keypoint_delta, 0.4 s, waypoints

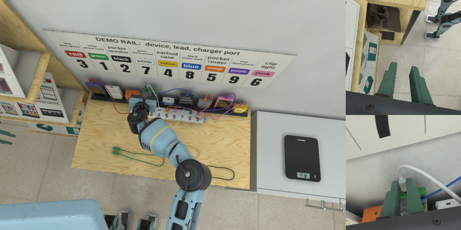R -116 929 417, 11 44 89, 99 0 -13, 11. L -710 955 190, 40 91 -11, -24 -1 -97, 22. Base. Camera 1123, 0 95 30, 100 0 0

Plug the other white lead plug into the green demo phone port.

R501507500511501499489501501 L500500500
